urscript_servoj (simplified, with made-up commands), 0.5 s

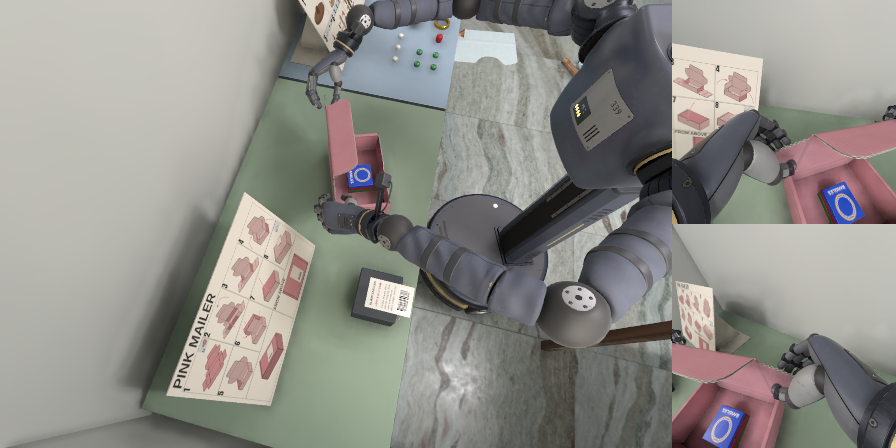R joints 58 46 -55 72 98 -46 20, 679 -217 192, -3 71 -71, 100 4 -1, 24, tips 15 27 124, 20 66 125, 4 66 125, -12 66 122, -28 68 109. L joints 95 37 -117 84 82 -11 76, 669 77 191, 2 -71 -71, -100 -3 0, 24, tips 15 -27 124, 21 -66 126, 4 -67 125, -13 -65 122, -28 -69 109. Torso joints 687. Base. Camera 696 470 973, -3 -38 -92, -100 6 1
right: servoj([1.0184, 0.7983, -0.9564, 1.2498, 1.7061, -0.8016, 0.3443])
right: rq_move(192)
right: set_thumb([0.015, 0.027, 0.124])
right: set_index([0.020, 0.066, 0.125])
right: set_middle([0.004, 0.066, 0.125])
right: set_ring([-0.012, 0.066, 0.122])
right: set_little([-0.028, 0.068, 0.109])
left: servoj([1.6553, 0.6432, -2.0472, 1.4681, 1.4305, -0.1932, 1.3199])
left: rq_move(191)
left: set_thumb([0.015, -0.027, 0.124])
left: set_index([0.021, -0.066, 0.126])
left: set_middle([0.004, -0.067, 0.125])
left: set_ring([-0.013, -0.065, 0.122])
left: set_little([-0.028, -0.069, 0.109])
set_torso([0.687])
set_base([0.000, 0.000, 0.0000])

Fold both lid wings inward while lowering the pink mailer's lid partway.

right: servoj([1.0181, 0.7979, -0.9561, 1.2484, 1.7066, -0.8020, 0.3430])
right: rq_move(232)
right: set_thumb([0.015, 0.034, 0.124])
right: set_index([0.021, 0.057, 0.125])
right: set_middle([0.004, 0.056, 0.126])
right: set_ring([-0.012, 0.057, 0.122])
right: set_little([-0.027, 0.058, 0.109])
left: servoj([1.6547, 0.6435, -2.0471, 1.4676, 1.4322, -0.1929, 1.3179])
left: rq_move(232)
left: set_thumb([0.015, -0.034, 0.124])
left: set_index([0.021, -0.055, 0.126])
left: set_middle([0.004, -0.057, 0.125])
left: set_ring([-0.013, -0.054, 0.122])
left: set_little([-0.027, -0.059, 0.109])
set_base([0.000, 0.000, 0.0002])
